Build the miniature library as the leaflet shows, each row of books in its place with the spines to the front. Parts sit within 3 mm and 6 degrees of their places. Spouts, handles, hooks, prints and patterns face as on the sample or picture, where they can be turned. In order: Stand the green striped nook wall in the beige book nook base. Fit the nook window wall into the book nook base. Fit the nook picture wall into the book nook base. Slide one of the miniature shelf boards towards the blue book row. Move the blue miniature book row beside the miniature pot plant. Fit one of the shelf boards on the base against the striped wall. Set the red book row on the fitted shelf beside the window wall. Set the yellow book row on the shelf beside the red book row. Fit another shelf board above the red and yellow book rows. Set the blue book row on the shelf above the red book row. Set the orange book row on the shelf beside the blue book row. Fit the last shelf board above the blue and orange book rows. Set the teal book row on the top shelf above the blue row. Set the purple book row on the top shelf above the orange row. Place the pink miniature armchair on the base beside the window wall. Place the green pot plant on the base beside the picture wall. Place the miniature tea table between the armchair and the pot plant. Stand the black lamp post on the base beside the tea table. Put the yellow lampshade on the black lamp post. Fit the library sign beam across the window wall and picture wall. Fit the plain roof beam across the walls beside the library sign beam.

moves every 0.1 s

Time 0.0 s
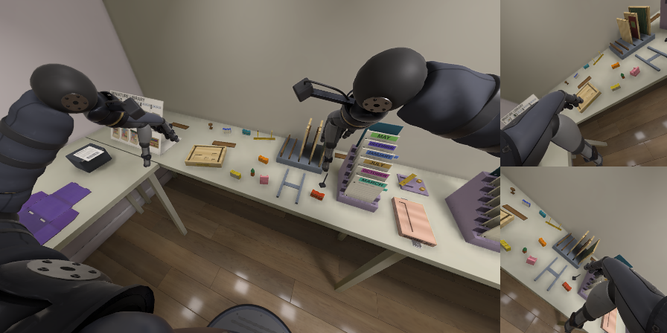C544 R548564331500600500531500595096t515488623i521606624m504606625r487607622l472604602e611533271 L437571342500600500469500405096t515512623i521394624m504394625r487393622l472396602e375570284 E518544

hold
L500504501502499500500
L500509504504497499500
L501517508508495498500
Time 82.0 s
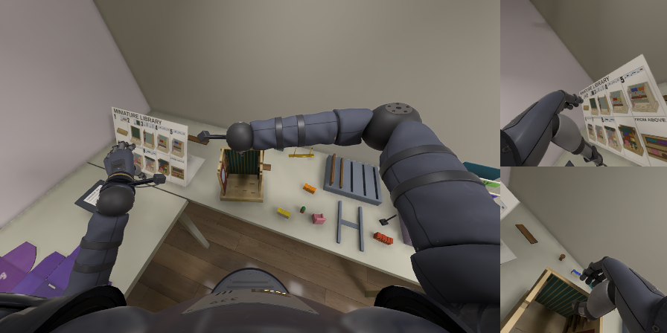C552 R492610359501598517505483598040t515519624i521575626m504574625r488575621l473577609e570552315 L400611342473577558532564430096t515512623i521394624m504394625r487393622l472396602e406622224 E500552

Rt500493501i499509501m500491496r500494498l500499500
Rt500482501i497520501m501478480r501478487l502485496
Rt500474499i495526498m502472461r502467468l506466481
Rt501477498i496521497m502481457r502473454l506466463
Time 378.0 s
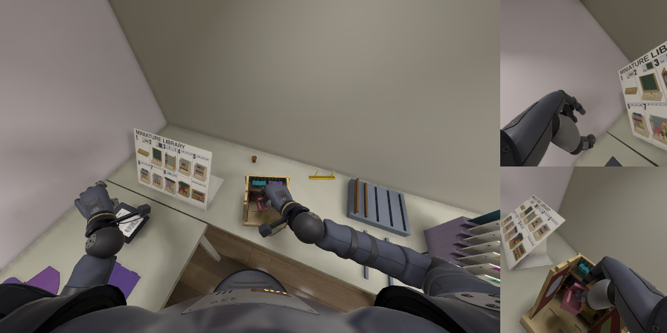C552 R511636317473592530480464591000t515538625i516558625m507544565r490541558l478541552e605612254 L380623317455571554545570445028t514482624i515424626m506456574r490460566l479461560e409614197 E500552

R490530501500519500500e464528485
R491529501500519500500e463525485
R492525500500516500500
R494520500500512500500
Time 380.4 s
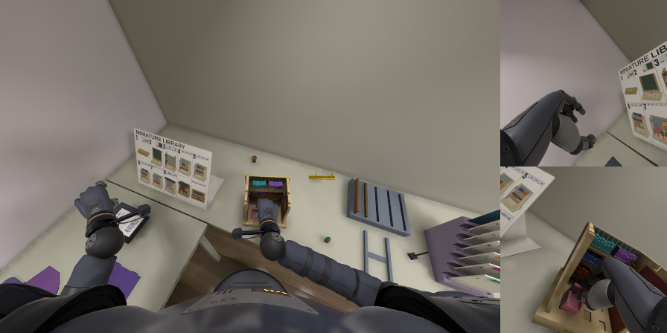C552 R508659317485592535513466593000t515538625i516558625m507544565r490541558l478541552e586625243 L380623317455571554545571445028t514482624i515424626m506456574r490460566l479461560e409614197 E500552

R499501501496500496500
R497501502495500496500
R497501502495499496500
R498501502495499496500e495500511
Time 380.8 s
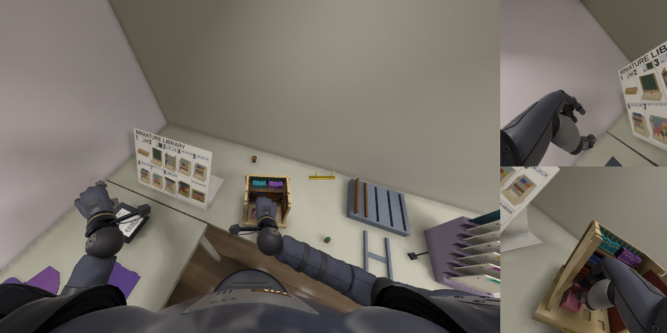C552 R507659318490595529511472595000t516538625i516558625m507544565r490541558l478541552e583626246 L380623317455571554545571445028t514482624i515424626m506456574r490460566l479461560e409614197 E500552

R499502502495500496500
R498502502497500497500
R498502502
R498501502
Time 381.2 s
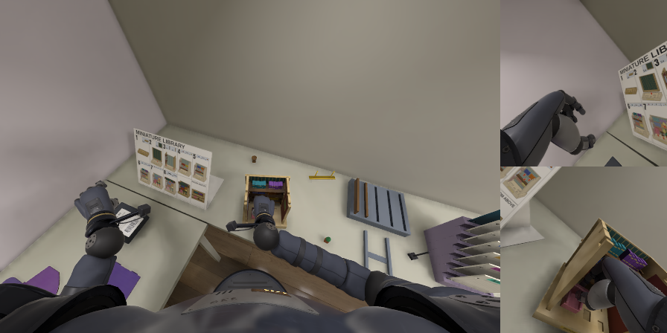C552 R506660318494597525509476597000t516538625i516558625m507544565r490541558l478541552e581626249 L380623317455571554545570445028t514482624i515424626m506456574r490460566l479461560e409614196 E500552

R499501502
Rt501508497i501495499r500501500
hold
hold
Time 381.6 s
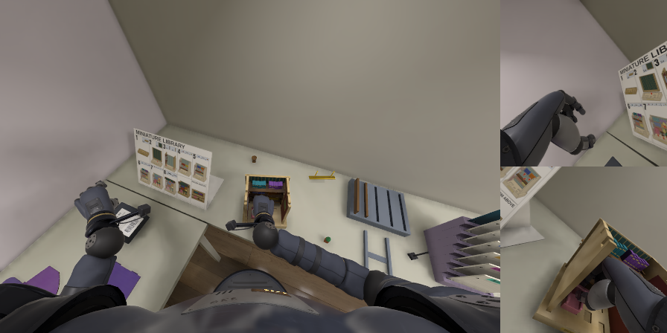C552 R506660319494597525509476597000t516538624i516558625m507544565r490542558l478541552e581626249 L380623317455571554545571445028t514482624i515424626m506456574r490460566l479461560e409614197 E500552

Rt500504499i500497499
Rt500499500i500500499r500499500
Rt500498500i500501499
Rt500497500i500503500
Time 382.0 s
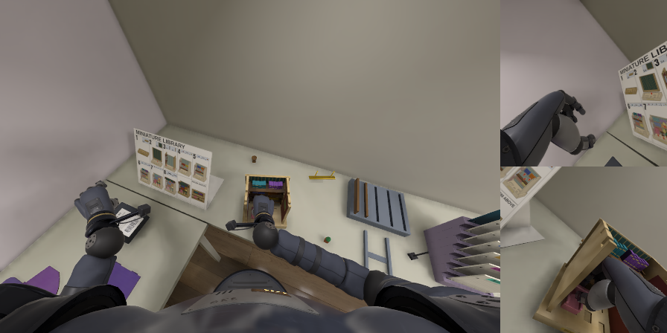C552 R506660319494597525509476597000t515537624i516559625m507544565r490541558l478541552e581626249 L380623317455571554545571445028t514482624i515424626m506456574r490460566l479461560e409614197 E500552

Rt500496500i499504500
Rt500491500i499507500m500500502r500500502l500500502
Ri499505500m500501504r500500504
Rm500500504l501498505
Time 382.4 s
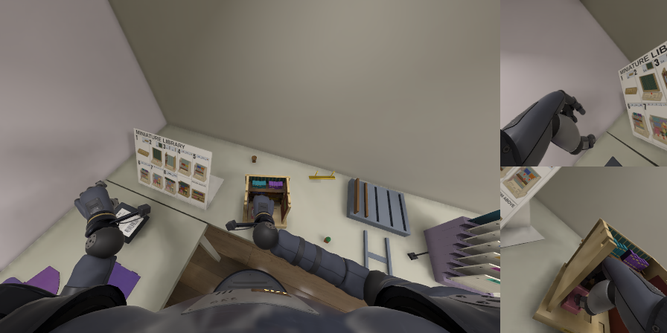C552 R506660319494597525509476597011t515529624i515566625m507544567r490541560l478541554e581626249 L380623317455571554545571445028t514482624i515424626m506456574r490460566l479461560e409614197 E500552

Rm499500504
Rr500500502l500500503
R500496498m500500502r500500502l500500502
R500490494m500500502r500500502l500500502
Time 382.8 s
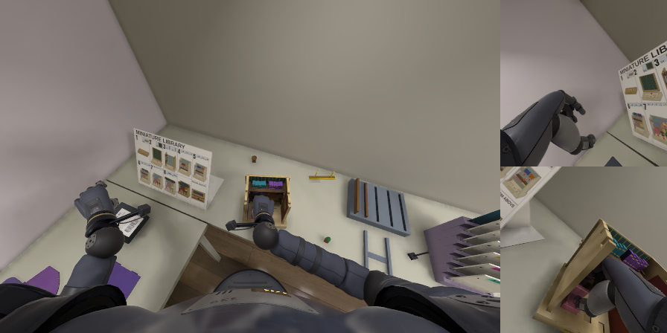C552 R506660319494597525509476597013t515527624i515567625m506544570r490541563l478540558e581626249 L380623317455571554545571445028t514482624i515424626m506456574r490460566l479461560e409614197 E500552

R500485491m500500502r500500502
R499483489m500500502r500500502
R499485489m500500502
R499490492m500500502r500499501
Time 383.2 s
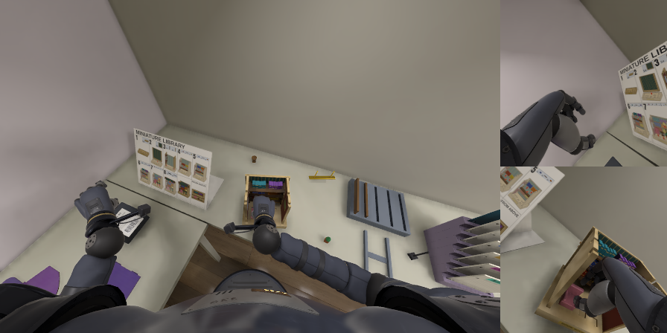C552 R506653314494597525509476597013t515527624i515567625m506544573r490541565l478539559e581626248 L380623317455571554545571445028t514482624i515424626m506456574r490460566l479461560e409614197 E500552

R500495496
R500498499
hold
hold
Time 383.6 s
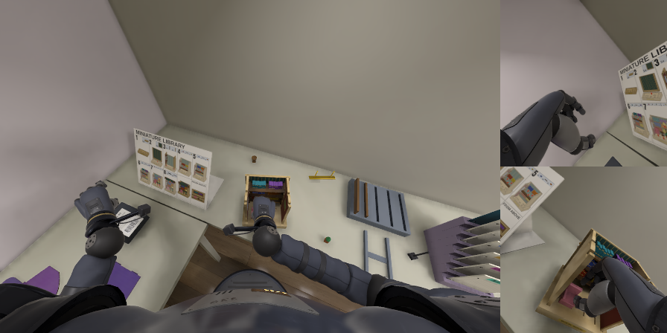C552 R506652313494597525509476597013t515527624i515567625m506544574r490540566l478539559e581627247 L380623317455571554545571445028t514482624i515424626m506456574r490460566l479461560e409614197 E500552

R503490503500499499500t500495500i500505500
R507479505500498498500e505496511
R512466508500497497500e508493518
R516456511499496496500e507492523
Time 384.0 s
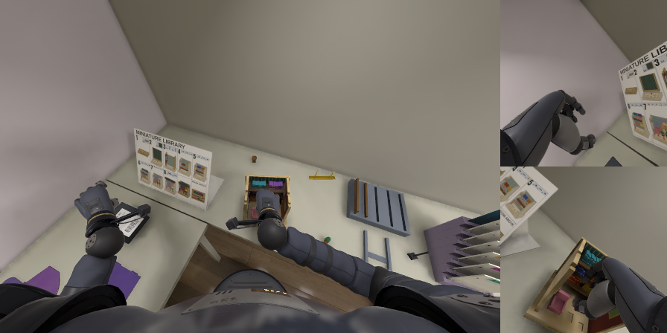C552 R510641316496597524505476597020t515522624i515571625m506544574r490540566l478539559e583625251 L380624317455571554545571445028t514482624i515424626m506456574r490460566l479461560e409614197 E500552

R517450512499493494500e506490529
R518449512499491491500e506487534
R519450513500490490500e506483536
R520450513500489490500e507480536
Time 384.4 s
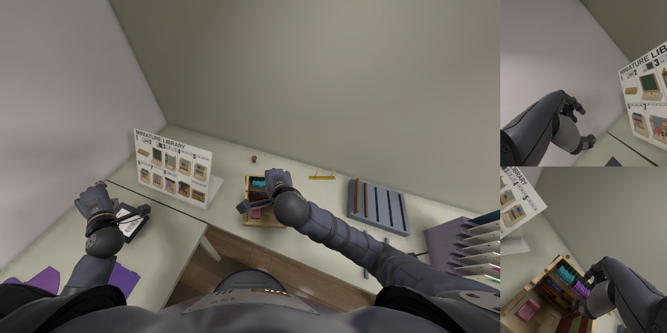C552 R518619321505597524489477597020t515522624i515571625m506544574r490540566l478539559e585619265 L380624317455571554545571445028t514482624i515424626m506456574r490460566l479461560e409614197 E500552

R522451513500489490500e508478536
R524452514501489490500e511475534
R528455515502489490500e516472527
R532462514502489490500e524472516
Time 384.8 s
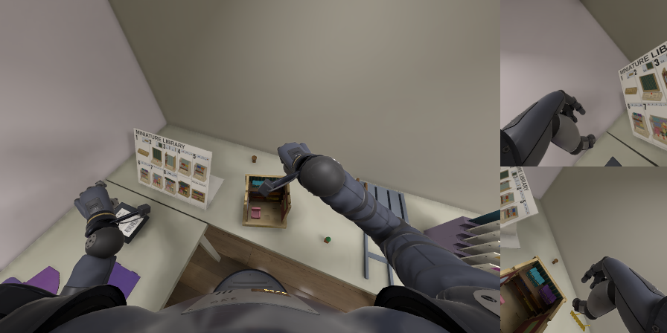C552 R528601327514595527472478593020t515522624i515571625m506544574r490540566l478539559e591609279 L380623317455571554545571445028t514482624i515424626m506456574r490460566l479461560e409614196 E500552

R536488511502489489500
R536516508503489489500
R529538502503489490500
R520549496504489491500
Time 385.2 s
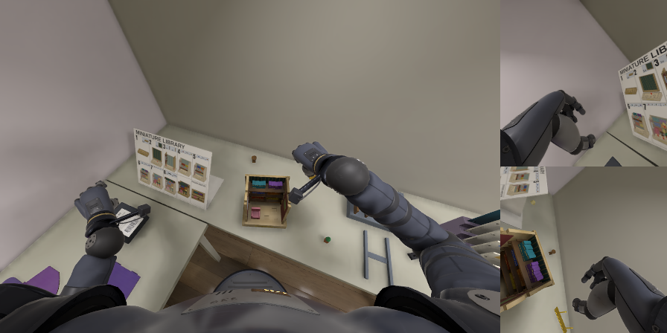C552 R543607330525590534452481585020t515522624i515572625m506544574r490540566l478539559e608603269 L380623317455571554545571445028t514482624i515424626m506456574r490460566l479461560e409614197 E500552

R515554491504489491500
R515554488504490491500
R518552483505490491500
R520549478505489491500
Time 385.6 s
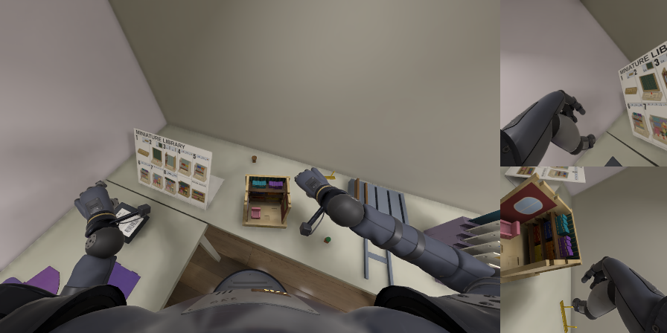C552 R551630325531584545437484576020t515522624i515572625m506544574r490540566l478539559e620599248 L380624317455571554545570445028t514482624i515424626m506456574r490460566l479461560e409614196 E500552

R522545473505489492500
R524542470506490492500e521472466
R526538467505491493500
R527533464504493495500
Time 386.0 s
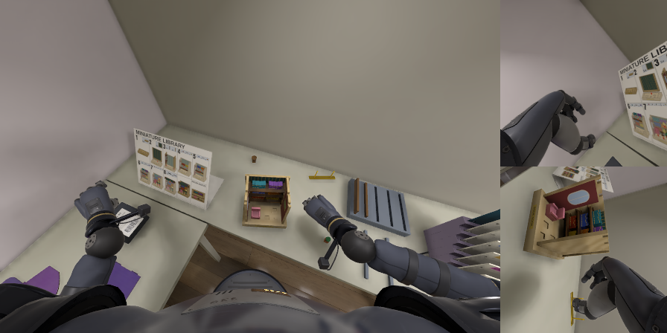C552 R562647312533577555425486564020t515522624i515572625m506544574r490540566l478539559e629587233 L380623317455571554545571445028t514482624i515424626m506456574r490460566l479461560e409614197 E500552

R528528461502496497500
R528524459
R525518464
R520513471
